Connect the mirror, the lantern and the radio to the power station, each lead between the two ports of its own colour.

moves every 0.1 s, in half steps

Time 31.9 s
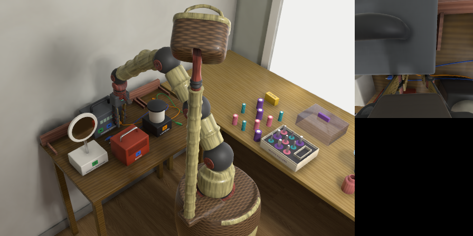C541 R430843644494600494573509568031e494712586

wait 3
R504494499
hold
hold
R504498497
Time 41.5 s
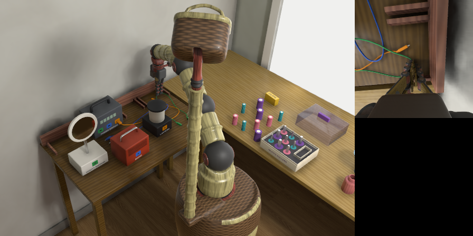C541 R480850719499600501439499579000e513743626

R517416493511506504500
R520402488511506504500
R520400486513508506500
R520404484515510505500
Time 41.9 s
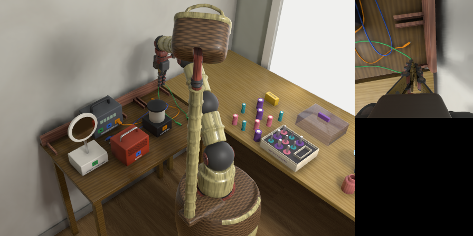C541 R484831717496599510443489581000e518728617

R521408482515512505500
R522406478516514507500
R524408475518516509500
R524406473518516509500
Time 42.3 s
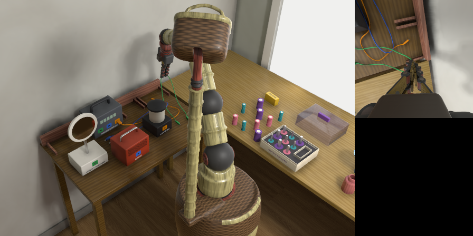C541 R488813713492597523452476585000e524712604

R523408471516516509500
R523410469516518511500
R525412469516518511500
R525408469514518512500
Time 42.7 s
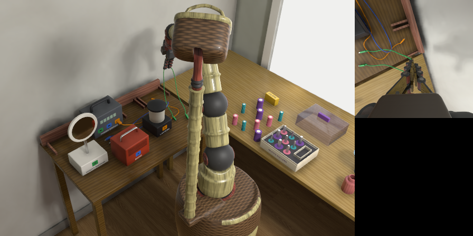C541 R493795707488593536465462586000e530699588

R523408469512518512500
R521408472512518512500
R521410470512518512500
R521408470510518512500
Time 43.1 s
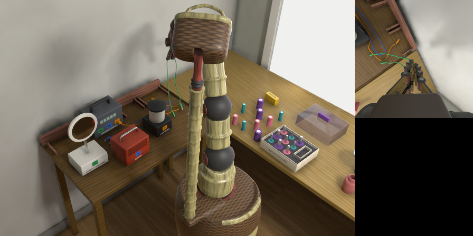C541 R498777702485588546480452585000e536691573

R521410470510518512500
R519410472508518513500
R517418472508518513500
R516430477508514511500
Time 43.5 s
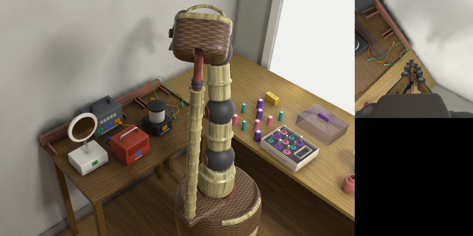C541 R501760696484583554496445583000e540686560

R510460486
hold
hold
hold
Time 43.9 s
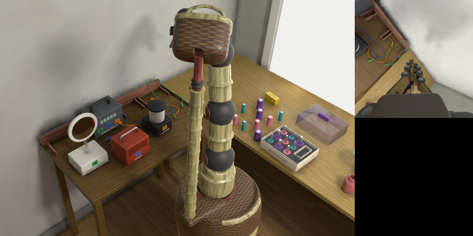C541 R502757696484582555498444583000e541685557

hold
hold
R496532501497508507524
R487570506494516513500
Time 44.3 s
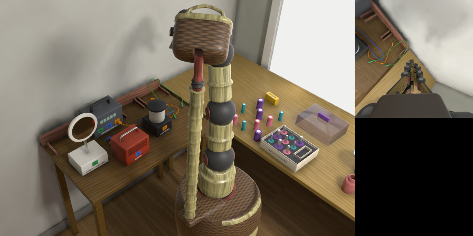C541 R501761695483582554502445584000e541685557

R474600515493524518500
R465602519494528521500
R461606519494532523500
R461604519492532524500
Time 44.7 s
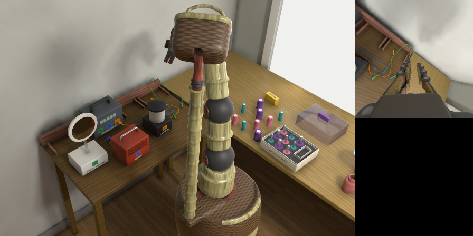C541 R494783700482582554527451583021e537688567

R461604519492530524500
R463606519490530524500
R463608519488530524500
R463608519486530525500
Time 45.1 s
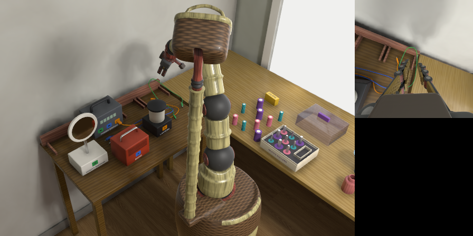C541 R486805705479583551551465578024e531695580

R463608519484528525500
R462606517480526524500
R463604519480526524500
R463602519478526522500
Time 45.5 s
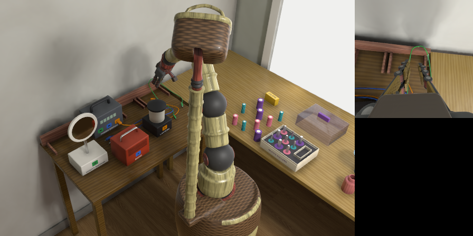C541 R478828709475586544570485570024e525706595

R467594520480524522500
R471580521483522519500
R484548513490514512500
R494516503
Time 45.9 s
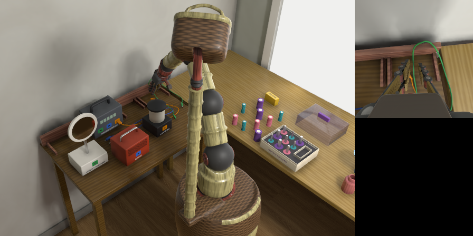C541 R473842713471588538579500561024e521717606

hold
R501494496
hold
hold
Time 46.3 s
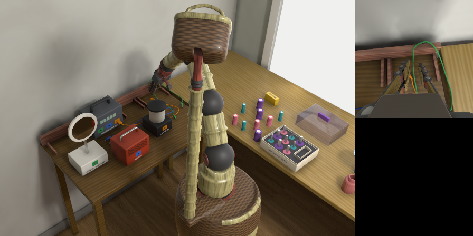C541 R474842712471587538579500561024e521717606

hold
R500496500
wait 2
R502496498
hold
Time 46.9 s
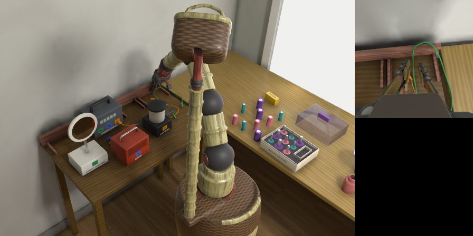C541 R474842713471587538579500561024e521717606

R498506500500500500496
R493522505
R490532510500500500494
R492528510
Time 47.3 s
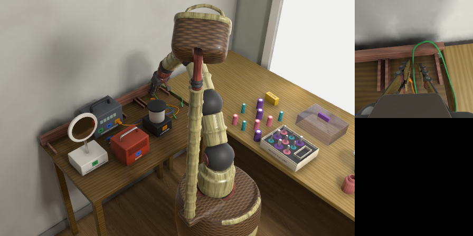C541 R472847714471588538579500561021e520720609

R495514505
hold
R500496498
hold
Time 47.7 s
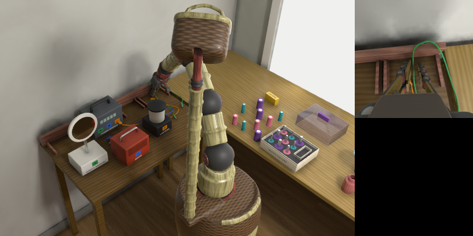C541 R472848715471587538579500561018e520722610

R500498498500500500482
hold
hold
R502496498
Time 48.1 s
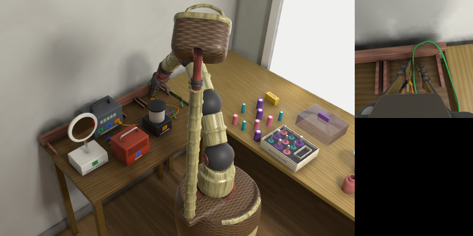C541 R471848715471588538579500561015e519722610

hold
hold
hold
hold
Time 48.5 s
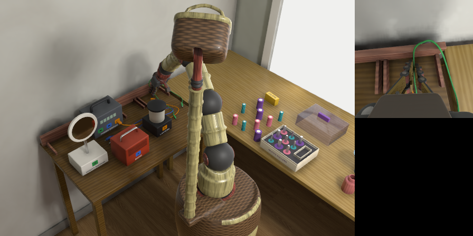C541 R472848715471588538579500561002e519722610

hold
hold
hold
hold
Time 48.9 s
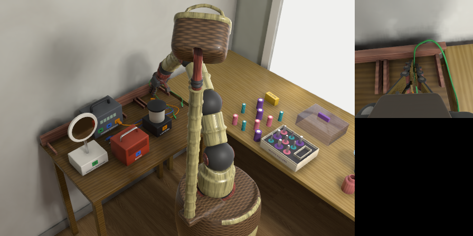C541 R472848715471588538579500561001e519722610

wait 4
R502494498
hold
hold
R501498496
